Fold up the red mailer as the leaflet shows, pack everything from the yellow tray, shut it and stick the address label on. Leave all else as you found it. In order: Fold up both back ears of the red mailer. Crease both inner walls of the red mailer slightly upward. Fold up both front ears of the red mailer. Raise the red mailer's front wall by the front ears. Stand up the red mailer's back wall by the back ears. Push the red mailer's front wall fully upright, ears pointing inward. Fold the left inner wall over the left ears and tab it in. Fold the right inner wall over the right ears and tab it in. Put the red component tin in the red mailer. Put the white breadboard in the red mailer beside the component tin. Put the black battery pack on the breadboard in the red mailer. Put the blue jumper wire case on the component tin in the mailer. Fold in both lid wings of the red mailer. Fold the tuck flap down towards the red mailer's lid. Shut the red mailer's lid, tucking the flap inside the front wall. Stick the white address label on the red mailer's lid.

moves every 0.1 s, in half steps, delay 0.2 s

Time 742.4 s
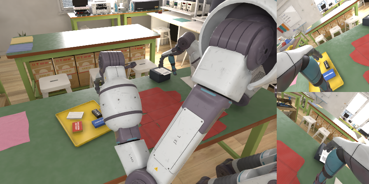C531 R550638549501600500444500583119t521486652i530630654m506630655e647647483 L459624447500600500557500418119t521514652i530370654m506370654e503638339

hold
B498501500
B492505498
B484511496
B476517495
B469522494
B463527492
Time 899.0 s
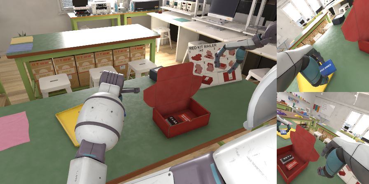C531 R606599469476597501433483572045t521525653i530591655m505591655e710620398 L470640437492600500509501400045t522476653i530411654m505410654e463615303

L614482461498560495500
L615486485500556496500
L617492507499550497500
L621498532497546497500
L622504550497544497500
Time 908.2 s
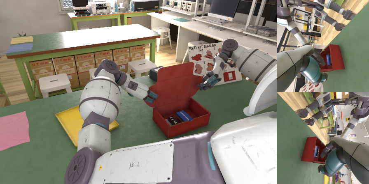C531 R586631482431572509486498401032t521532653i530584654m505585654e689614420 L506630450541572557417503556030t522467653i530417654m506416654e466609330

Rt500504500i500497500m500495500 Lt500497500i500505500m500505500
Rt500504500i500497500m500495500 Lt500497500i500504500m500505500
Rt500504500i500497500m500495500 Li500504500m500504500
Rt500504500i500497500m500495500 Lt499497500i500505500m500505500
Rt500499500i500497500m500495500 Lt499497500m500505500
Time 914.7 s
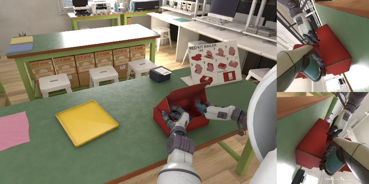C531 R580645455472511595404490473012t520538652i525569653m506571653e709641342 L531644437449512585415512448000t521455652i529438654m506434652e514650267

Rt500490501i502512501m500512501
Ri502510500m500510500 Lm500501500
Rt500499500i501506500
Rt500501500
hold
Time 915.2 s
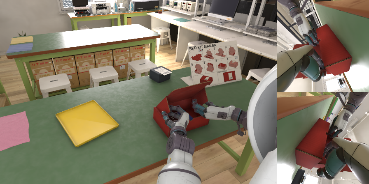C531 R580645455472511595404490473051t521520653i529592655m506592655e709641342 L531644437449512585415512448000t521455652i529438654m506434653e514650267

R504498489499502502500
R512496459499504504500t500501500
R523492442499504504500
R536488446497506503500
R557484471493508497500
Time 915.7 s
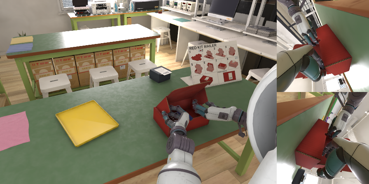C531 R581644452473512595404488474053t522521653i530594655m506595654e709641337 L531644437449512585415512448000t521455652i529438654m505433653e514650267

R579480497485510488500e525478452
R594472518478510480500e530476479
R597466532474510479500
R582454543469512481500 Li500522488
R556442550458514488500
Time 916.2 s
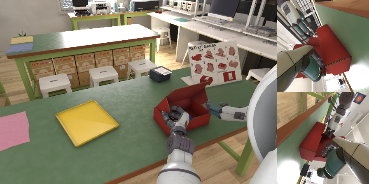C531 R598640446480523595402493481053t522521653i530594655m506595654e716635323 L531644437449512585415512448000t521454652i529438654m505433653e514650267

R527432551448516495500e486512630 Li500522489m500500501
R504428549447516498500e502488677
R494428547449514499500e522448702
R491434546451514498500e529420700
R490436543453512499500e526400684
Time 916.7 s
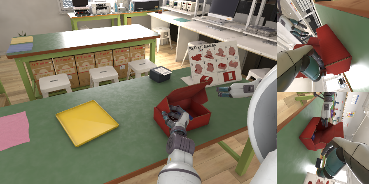C531 R611626457494558581400498494053t522521653i530594655m506595654e720633350 L530644437449512585415512448000t521454652i529438654m505433654e515650267

R485440537455512500500e513404660 Lm501502499
R481442531455516504500e481436630
R475444527454518508500e450472605
R462444520454522514500
R451444511451526520500
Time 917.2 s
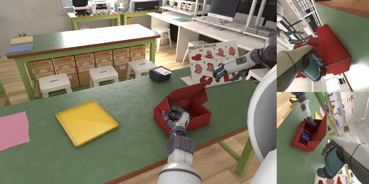C531 R608612465503586551400499507053t522521653i530594655m506595654e723612394 L531644437449512585416512448000t521454652i529438654m506433654e515650267

R445452504451530521500
R443452503451532520500
R440460500453530520500
R437466497453530520500
R425484488461538517500e420530518
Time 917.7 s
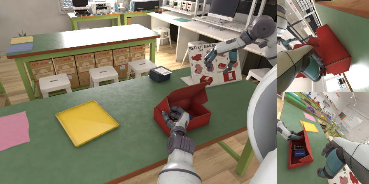C531 R596599466496599509406493534053t522521653i530594655m506595654e702613413 L531644437449512585416512448000t521454652i529438654m506433654e515650267

R414500479471548512500e418536506
R399518467480554507500e413544496
R389530459485558505500e404546492
R389534459486556503500e397544488
R398532460488550504500e397540483
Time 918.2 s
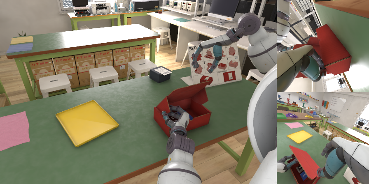C531 R574596461479596482427497569053t522521653i530594655m506595654e680621417 L531644437449512585416512448000t521454652i529438654m506433654e515650267

R427522472493536502500
R462514483497520501500 Lt503475490i500523488
R487504495500508500500
hold
hold
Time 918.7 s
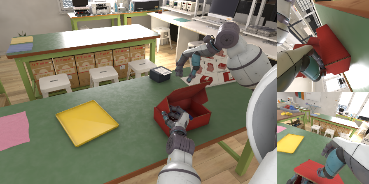C531 R552602452470594482458504591053t522521653i530594655m506595654e659629414 L530644437449512585415512448000t521454652i529438654m506433654e515650267

R500502500
hold
hold
hold
R500502500
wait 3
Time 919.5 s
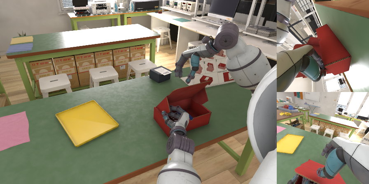C531 R551603452470594483459504591053t522521653i530594655m506595654e658630414 L531644437449512585415512448000t521454652i529438653m506433654e514650267

R509504506500504500500
R515510506498506499500
R516514498
R511516487
R507516481
R505514483
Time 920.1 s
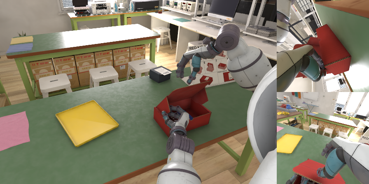C531 R554604452470594483461505592053t522521653i530594655m506595654e660630413 L531644437449512585415512448000t521454652i529438653m506433654e514650267

R504510489
hold
hold
Rt499498500 Lt504475490m499501500
Lt503481493i500518491
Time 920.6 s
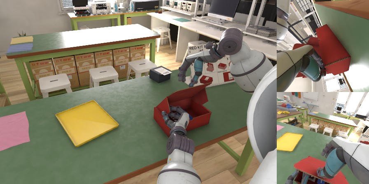C531 R555607449470594483461505592051t522523653i530594655m506595654e663632410 L531644437449512585415512448000t521455652i529438654m506433654e514650267

Lt501493498i500506498m500501500
Rt499498500 Lt500501500i501500500m501500500
Li501499500m501499500
Rt499498500 Li500499500m500498500
Lt500499500i500498500
Rt499498500 Lt500502500i500497500m500496500
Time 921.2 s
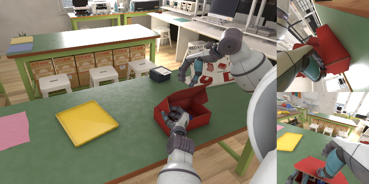C531 R555607449470594483461505592052t521522653i530594655m506595654e663632410 L530644437449512585415512448002t521458653i529437654m506432654e515650267

Lt500506500i500490500m500492500
Lt500508500i500487501m500492500
Rt500498501 Lt500505500
Lt500501500m500497500
Lt500498500i501498500
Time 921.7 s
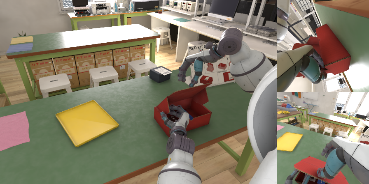C531 R555607449470594483461505592052t521521653i530594655m506595654e663632410 L531644437449512585416512448019t521464653i529425654m506424654e515650267

Rt500498500 L502500494
L514496475
L525492452
L520490437
L504486435497498501500
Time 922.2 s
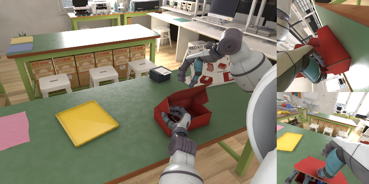C531 R555607449470594483461505592053t521521654i530594655m506595654e663632410 L533644434449512585415512448021t521463653i530422654m506422654e516650265

L474482436483496500500
L449476439465494495500e423462472
L434472450456496491500
L433474463453502488500
L442480479451512483500
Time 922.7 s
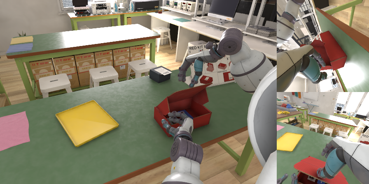C531 R555607449470594483461505592053t521521653i530594655m506595654e663632410 L528639417447526581417505444021t521463653i530422654m506422654e510644252

L454482493450518478500
Rt501499499 L460484504449520476500e357398579
L463486507449522476500e388408583
L464488510449522476500
Rt500499500 L463492507450522474500
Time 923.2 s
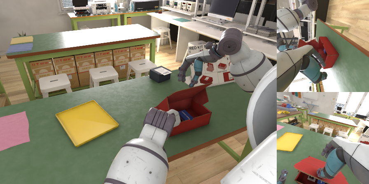C531 R555607449471594483461505592053t521521653i530594655m506595654e663632410 L516636413464566567411497455021t521463653i530422654m506422654e470622264

L455502504454512469500
Rt500499501 L451516498456500464500
L448532490460490459500
L443542486463484458500
L442548484467482459500
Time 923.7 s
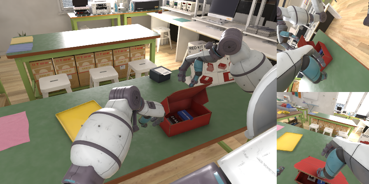C531 R555607449470594483461505592053t522521653i530594655m506595654e663632410 L506638412493593537407507464021t521463653i530422654m506422654e456607279

L448546484472482463500
L464534488480488475500
L481518495487494489500
L494506500
L500502500498498499500
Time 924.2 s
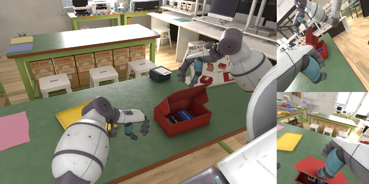C531 R555607449470594483461505592053t522521653i530594655m506595654e663632410 L495649406520597514418524448021t521463653i530422654m506422654e457609278

Rt499499500
hold
hold
Lt515494501i500487502m500495502
Rt499498500 Lt545475492i502452498m499469507
Lt560453475i505428486m499433501
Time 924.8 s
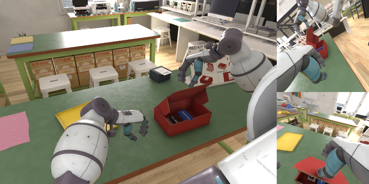C531 R555607449470594483461505592052t522522653i530594655m506595654e663632410 L495649406521597513419524447021t521463653i530422654m506422654e457609278

Lt547437455i506427470m500413481
Lt507433447i505451469m501427468
Lt489453461i503474478m501459473
Lt486478482i501489489m501484485
Lt492493495m500494493
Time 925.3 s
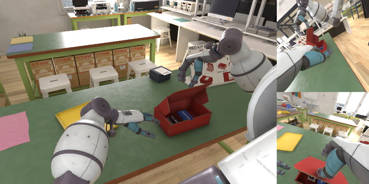C531 R555607449470594483461505592053t522521653i530594655m506595654e663632410 L495649406521597513419524447044t589395610i536334630m506328642e457609278

L502502501t500499499
L513516505500502500500t498499500m500498498
L525534512t501501500
L535542516
L535538516t499500500
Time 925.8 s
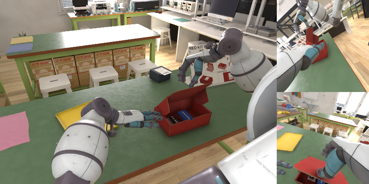C531 R555607449470594483461505592053t521521653i530594655m506595654e663632410 L496651407521597513418524448036t576373591i537323619m506311626e457610279

L537526515t497499500
L537518515
L541510516
L539508515
L526514510
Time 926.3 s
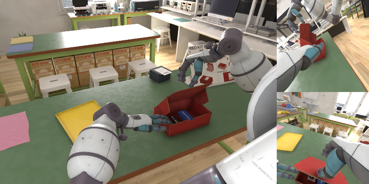C531 R555607449470594483461505592053t521521653i530594655m506595654e663632410 L505659411521597512418524448035t573372591i537323619m506310626e462616283

L510524502
L501528498
L498528499
L500524500i501502503
Rt500499500 Li501503504
